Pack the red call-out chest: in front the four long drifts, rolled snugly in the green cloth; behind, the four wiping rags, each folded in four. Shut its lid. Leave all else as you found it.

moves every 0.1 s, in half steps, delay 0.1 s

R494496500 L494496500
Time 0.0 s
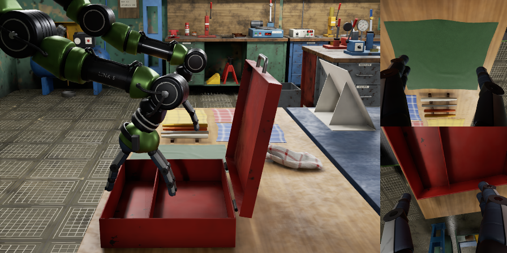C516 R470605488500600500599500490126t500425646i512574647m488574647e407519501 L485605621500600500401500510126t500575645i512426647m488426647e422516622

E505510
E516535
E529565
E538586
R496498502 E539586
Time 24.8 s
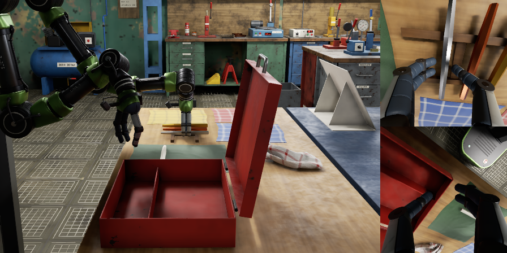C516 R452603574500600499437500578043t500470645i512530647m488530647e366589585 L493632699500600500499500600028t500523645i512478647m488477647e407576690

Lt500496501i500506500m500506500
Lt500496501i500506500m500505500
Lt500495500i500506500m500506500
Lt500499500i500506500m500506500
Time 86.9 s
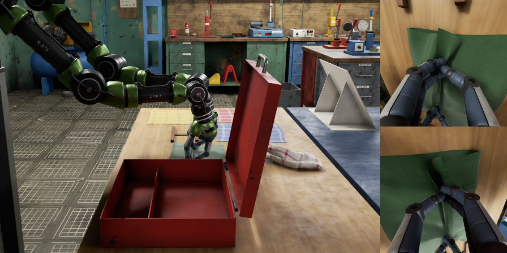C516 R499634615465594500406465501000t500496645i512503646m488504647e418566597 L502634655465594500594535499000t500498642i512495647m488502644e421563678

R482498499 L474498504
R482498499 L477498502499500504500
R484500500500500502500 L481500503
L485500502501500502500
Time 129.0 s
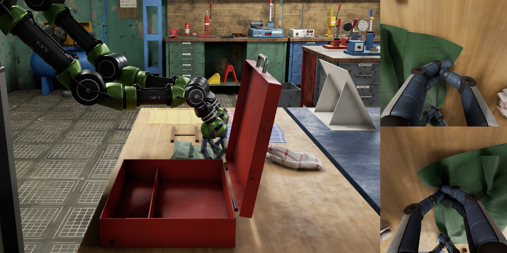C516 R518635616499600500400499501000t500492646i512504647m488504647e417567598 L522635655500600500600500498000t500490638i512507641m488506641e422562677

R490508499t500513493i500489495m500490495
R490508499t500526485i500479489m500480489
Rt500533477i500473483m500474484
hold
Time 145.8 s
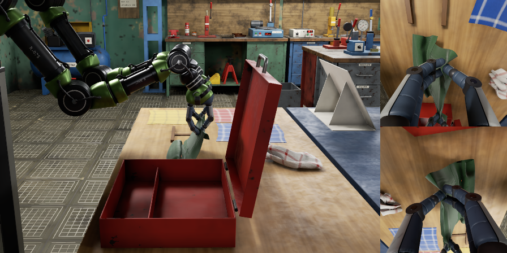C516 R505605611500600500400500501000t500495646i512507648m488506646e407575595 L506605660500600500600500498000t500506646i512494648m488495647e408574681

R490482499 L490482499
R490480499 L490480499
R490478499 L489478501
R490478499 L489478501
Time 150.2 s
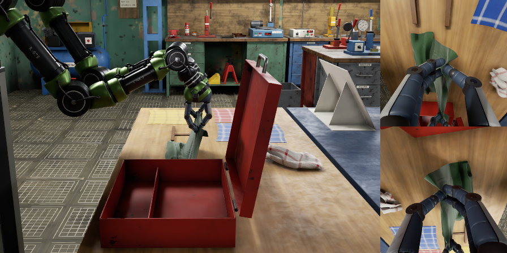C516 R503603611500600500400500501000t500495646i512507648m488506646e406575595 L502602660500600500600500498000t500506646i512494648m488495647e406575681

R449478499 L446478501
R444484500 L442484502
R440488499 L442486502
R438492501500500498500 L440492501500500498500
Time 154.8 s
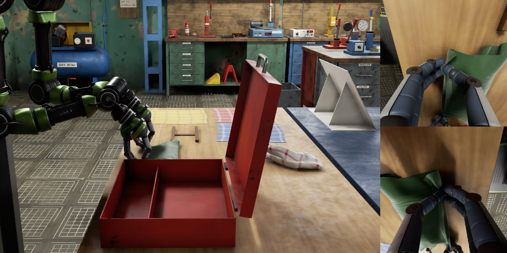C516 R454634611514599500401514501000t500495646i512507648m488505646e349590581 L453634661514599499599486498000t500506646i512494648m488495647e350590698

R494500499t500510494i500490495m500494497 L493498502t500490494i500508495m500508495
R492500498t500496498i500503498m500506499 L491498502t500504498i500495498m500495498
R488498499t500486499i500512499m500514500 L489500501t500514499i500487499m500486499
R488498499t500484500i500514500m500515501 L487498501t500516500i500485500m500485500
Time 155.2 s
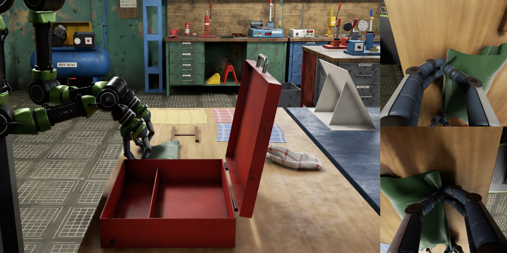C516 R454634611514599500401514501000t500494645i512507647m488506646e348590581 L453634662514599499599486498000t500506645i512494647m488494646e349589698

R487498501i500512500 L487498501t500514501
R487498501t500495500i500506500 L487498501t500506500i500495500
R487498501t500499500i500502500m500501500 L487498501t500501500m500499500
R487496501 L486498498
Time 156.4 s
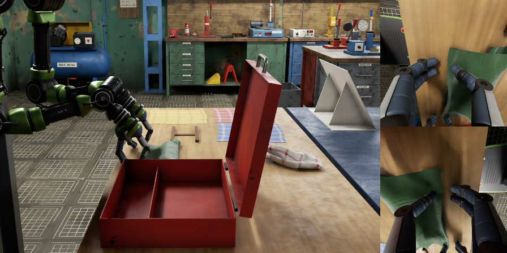C516 R450634611514599500401514501024t500479645i512520647m488520647e345589580 L449633662514599499599486498024t500521645i512480646m488480646e346589700

R501484513500500502500t500483500i500517500m500517500 L497484487500500502500t500517500i500482500m500482500
R503474519t500484500i500516500m500516500 L499474479501500504500t500516500
R504468524501500504500m500511500 L504468476
R507464520500500506500 L507464479500500506500
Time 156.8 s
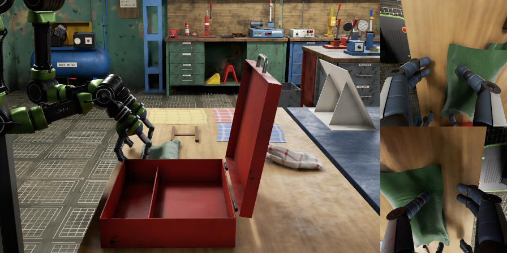C516 R450631613513599500401513501054t500464645i512535647m488535647e346589580 L449631660513599500599487498055t500536645i512465646m488465647e348589700

R509464515500500506500t500498500 L512464486
R515464508500500506500 L518464492500500506500
R521466505 L523466498
R531466502499500504500 L532466498499500504500
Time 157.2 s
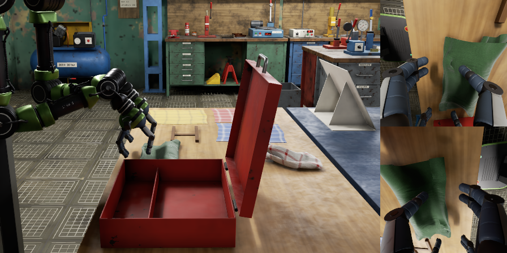C516 R452626615510600500400510501059t500461645i512537647m488538647e351590582 L451625657510600500600490498059t500539645i512463646m488462646e352590697

R537468499499500504500 L535470499499500504500
R538474497 L535474501
R532480498501500502500 L531480502501500502500
R519488499 L518488503
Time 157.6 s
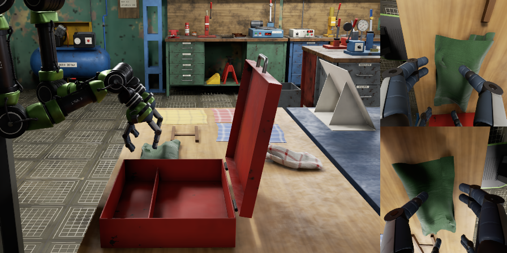C516 R458621615508600500400508501059t500461645i512537647m488538647e358590585 L457621657508600499600492498059t500539645i512463646m488462646e359590694

hold
L500496500
hold
hold
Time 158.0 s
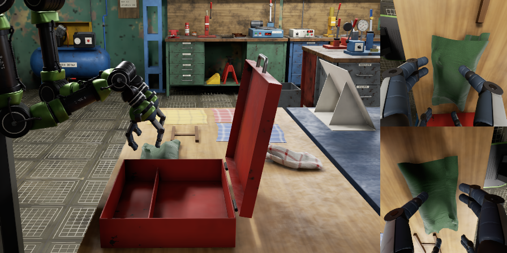C516 R460620615507600500400507501059t500461645i512537647m488538647e361590586 L458620657507600500600493498059t500539645i512463646m488462646e362590693

R500498500
R506500501t500494500i500506500m500506500 L504500499t500506500i500493500m500494500
R516500504499500498500 L515500498499500498500
R529500507500500494500 L528500495500500494500
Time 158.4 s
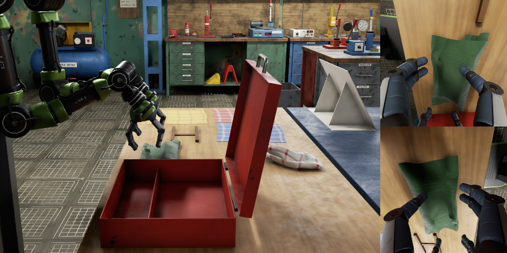C516 R460620615507600500400507501065t500458645i512540647m488540647e361590586 L459620657507600500600493498065t500541645i512460646m488460646e362590693

R540500512499500489500i500503500 L543500492499500489500i500498500
R548502514500500485500 L551504493500500485500
R552504515500500485500 L553506493500500485500
R550506513500500485500 L549508494500500485500
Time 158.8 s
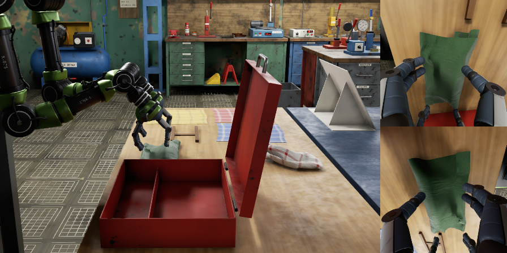C516 R467620617513599500401513501071t500455645i512544647m488543647e364590587 L466620656513599500599487498071t500544645i512456646m488457646e365590691

R545508511500500485500 L545508493500500485500
R538510512500500484500 L539510493500500484500
R533512508500500484500 L534512494500500484500
R527514507500500484500 L528512495500500484500
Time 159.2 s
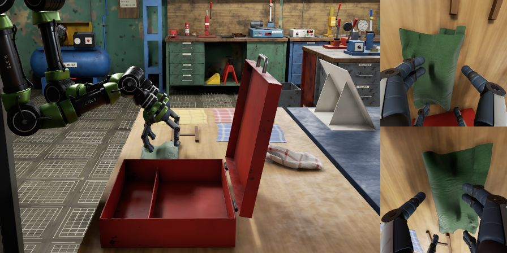C516 R475622619521598499402521501071t500455645i512544647m488543647e368589589 L474622655520598500598480498071t500544645i512456646m488457646e368589690

R521516505500500485500 L521514497500500485500
R517520504500500485500 L517520498500500485500
R512528501500500485500 L513528499500500485500
R508532500502500486500 L509532498499500487500
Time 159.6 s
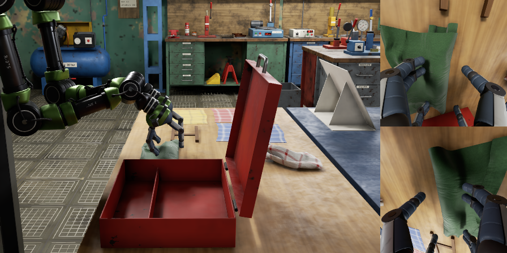C516 R479625620528596499404528501071t500455645i512544647m488543647e367589589 L478625655528596499596472498071t500544645i512456646m488457646e367589690

R504532499501500490500 L504530499501500490500
R502522500500500492500 L500524500500500492500
R500514500
hold
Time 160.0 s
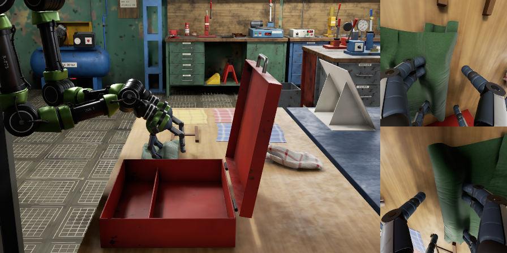C516 R480629620534594499406534502071t500455645i512544647m488543647e365589588 L479629654534594500594466498071t500544645i512456646m488457646e366589691

hold
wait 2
R500498500 L502498500
R504496501 L506498500
R510494501 L510496501
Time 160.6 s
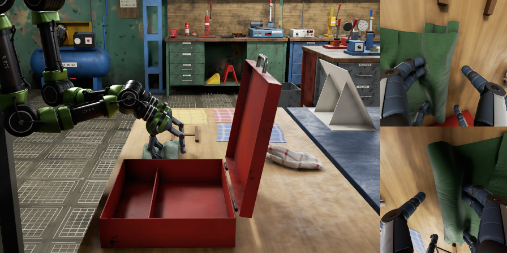C516 R481630620534594499406534501071t500455645i512544647m488543647e365589588 L479630654534594499594466498071t500544645i512456646m488457646e365590691

R515494500 L515494500
R516492500 L516492500
R516490500 L516490500
R516486500 L515488500
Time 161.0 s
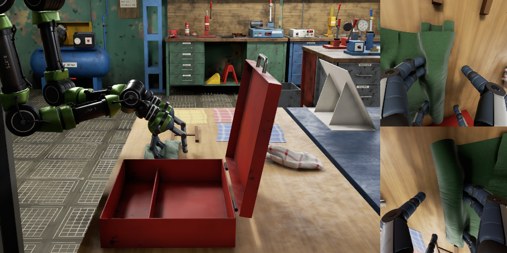C516 R483629620534594499406534501072t500455645i512544647m488544647e367589588 L482629654534594499594466498071t500544645i512456646m488457646e367589690

R515486498 L515486500
R517488498 L516486500
R517490498m500498500 L516490500
R518490501 L516492500
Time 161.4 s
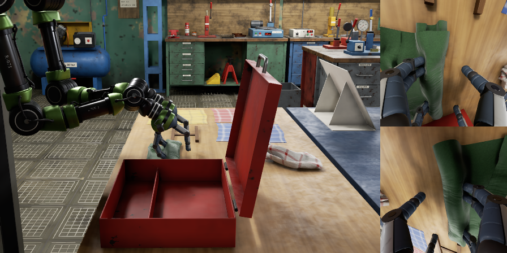C516 R485628620534594499406534501072t500455645i512544647m488545647e369589589 L484627654534594499594466498071t500544645i512456646m488456646e370589689

R516492500 L517492498
R516492500m500497500 L519492499
R518492501 L518492501
R518492501 L518494501
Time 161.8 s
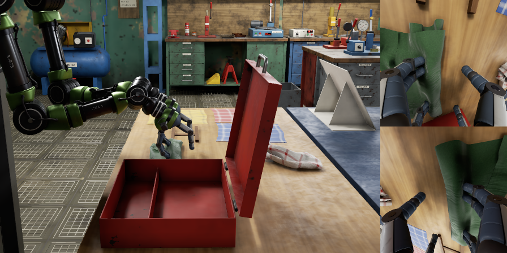C516 R488626620534594499406534502072t500455645i512544647m488545647e372588590 L487626654534594499594466498071t500544645i512456646m488456646e372589688

R518494501 L518494501
R518496501 L518494501
R519496499 L518494501
R519494499 L516496500
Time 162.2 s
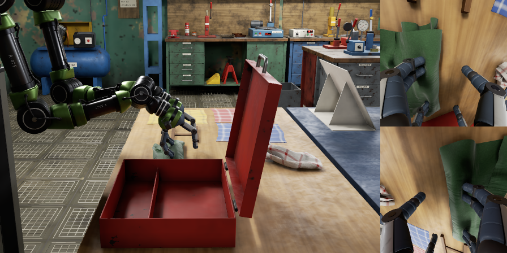C516 R492626620534594499406534501072t500455645i512544647m488543647e375588591 L491625654534594499594466498071t500544645i512456646m488456646e375588687

R517496498m500501500 L517494498
R515496500 L515496498
R512496501 L513496499
hold
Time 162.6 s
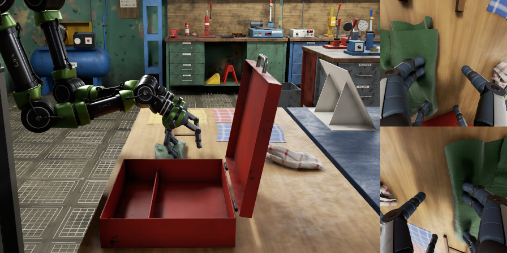C516 R495625619534594499406534501072t500455645i512544647m488544647e378587592 L494625654534594499594466498071t500544645i512456646m488456646e378587687

R502498500m500499500
hold
hold
hold
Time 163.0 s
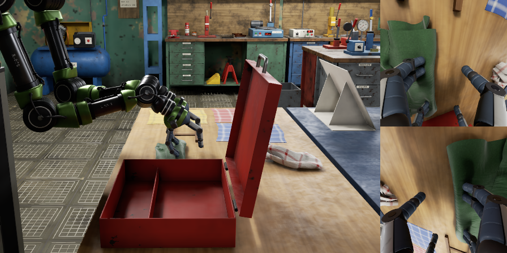C516 R496625620534594499406534501072t500455645i512544647m488544647e379587592 L495625654534594499594466498071t500544645i512456646m488456646e379587686

hold
R496502499 L496502499
R492504500 L492504500
R485506500 L484506500
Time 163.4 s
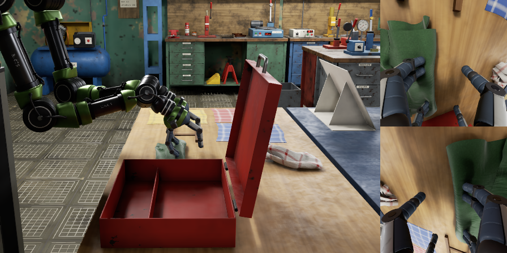C516 R496625620534594499406534501072t500455645i512544647m488544647e379587592 L495625654534594499594466498071t500544645i512456646m488456646e379587686

R479506501 L479506501
R475504500 L473504499
R473502499 L473502501
R471502501 L471500501
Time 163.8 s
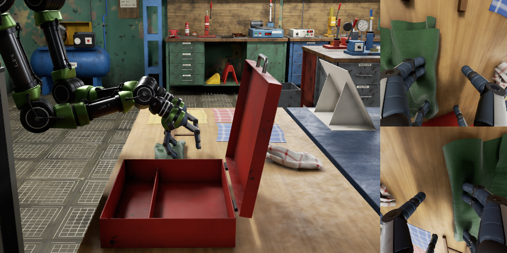C516 R493626620534594499406534501072t500455645i512544647m488544647e376587591 L492626654534594499594466498071t500544645i512456646m488456646e376588687

R471502501 L473502501
R473502501 L471504501
R473504499 L473504499
R473504499 L473504499
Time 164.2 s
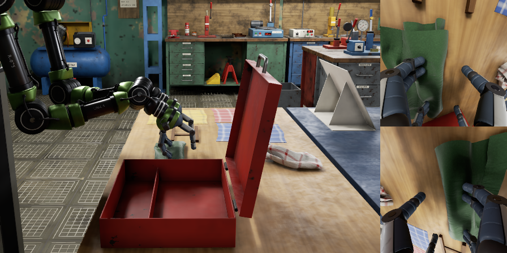C516 R489627620534594499406534502072t500455645i512544647m488544647e372588590 L488626654534594499594466498071t500544645i512456646m488456646e373589688

R473506501 L473508499
R473508501 L475508500
R475512502 L475510500
R477512500 L477512500
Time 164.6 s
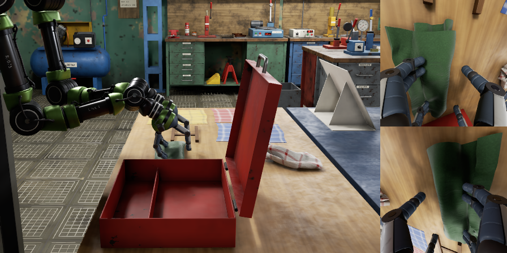C516 R485628620534594499406534501072t500455645i512544647m488544647e369589589 L484627654534594499594466499071t500544645i512456646m488456646e369589690

R477514500 L477514500
R478514498 L477516500
R479514501 L477516500
R481510501 L479510501
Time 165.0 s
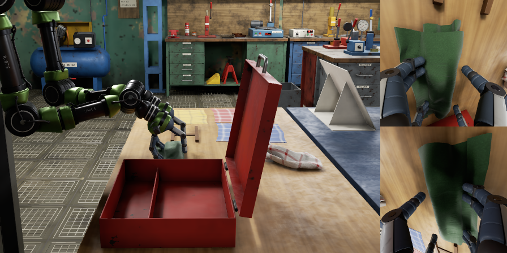C516 R481630620534594499406534502072t500455645i512544647m488544647e366589588 L480630654535594499594465498071t500544645i512456646m488456646e366589691

R483506502 L484504500
R487504501m500501500
L494500500
R496502499
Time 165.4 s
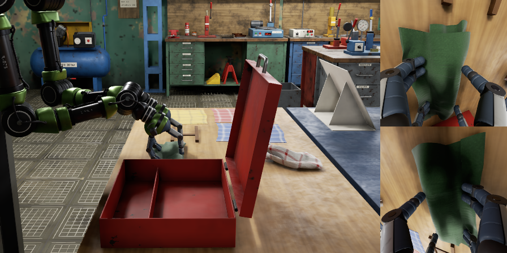C516 R479631620534594499406534501070t500455645i512543647m488542647e364590587 L478631654535594499594465498071t500544645i512456646m488456646e364590692

hold
Ri500503500m500503500
hold
R496502499 L496500501m500499500
R492502498i500504500m500504500 L492500500
R488502499500500498500 L487500501500500498500i500499501
R482502499501500496500 L484498500
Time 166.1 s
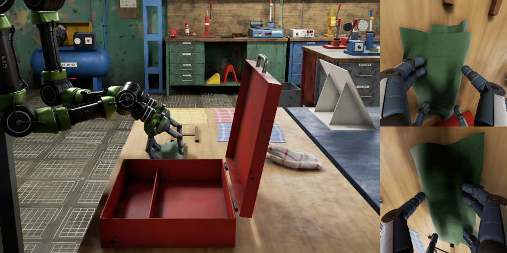C516 R479631620534594499406534501071t500455645i512543646m488543646e363590587 L477631655534594499594466499071t500544645i512457646m488457646e363590692

R477500500 L479498501499500496500m500499501
R475500500499500496500i500504500 L477498500499500496500
R475502500499500496500 L475500500500500494500i500497500
R477502500499500496500 L477500500m500499500
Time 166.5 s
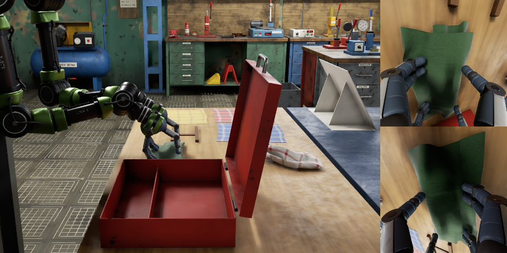C516 R476631620536593500407536502072t500455645i512543646m488544646e360590586 L475631655536593499593464499071t500544645i512457647m488456647e361590693

R477502500499500496500m500503501 L477500500499500496500
R475502500499500496500i500504501 L477500500499500496500
R475502500501500494500 L477500500
R476502498 L477500500501500496500
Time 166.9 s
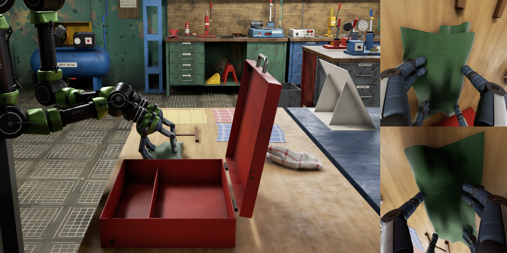C516 R473631620538592499408538501072t500455645i512544646m488543647e357590584 L471631655538592499592462499070t500544645i512457647m488457647e357590695

R478502498501500496500m500504500 L477500500501500496500i500496499m500498499
R480502499 L481500501501500496500
R484502500499500498500 L485500500
Rm500504500 Li500496500m500498500
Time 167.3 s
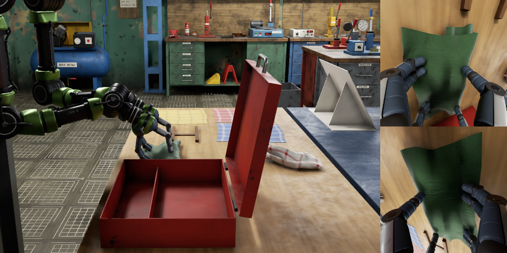C516 R469630620540592500408540502071t500455645i512543647m488544647e353590583 L468631655540592499592460498071t500544645i512457646m488457646e354590697

Lm500498500
hold
L498500500
Ri500505499 Li500497501
Rt500502500i500500499m500499500 L498498500t500499501i500499501m500500501
R500496498500500502500t500506500i500497500m500497500 L500492500500500502500t500495500i500503500m500504500
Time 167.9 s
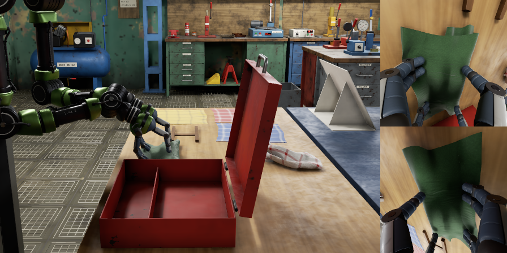C516 R468630620540591499409540501072t500455645i512544647m488544647e352590582 L467631655540592499592460498072t500544645i512456646m488456646e353590697

R504488499501500504500t500502500i500497500m500498500 L500486500499500504500t500498500m500503500
R513478499500500508500t500507500i500495500m500495500 L506478500500500508500t500494500i500505500m500505500
R519474499500500515500t500499500i500499500m500499500 L510472501501500513500t500501500i500501500m500501500
R527476499500500523500 L521474499500500523500
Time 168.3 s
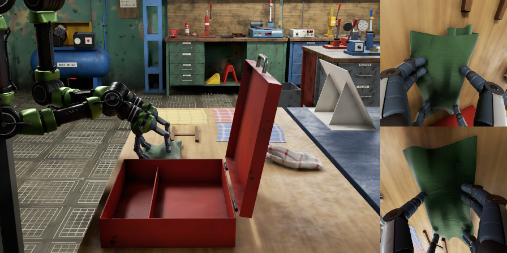C516 R469629620538592500408538501065t500459645i512541646m488541647e354590583 L467629655538592499592462499066t500541645i512458646m488458646e354590697

R535480499500500531500 L529480499500500531500m500499500
R541486500501500537500i500501500 L539486500501500537500
R543490501500500541500 L544490499500500539500
R537500501500500539500 L539498500501500537500
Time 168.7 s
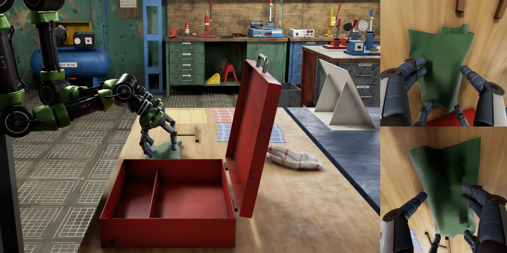C516 R474626620524597500403524502066t500458645i512541646m488541647e364589588 L471626655524597500597476499066t500542645i512459646m488459646e364590692

R529508499500500533500 L529510499500500533500
R516522500500500525500 L516522500499500527500
R508530500499500518500 L508530500499500518500
R502536499 L502536500
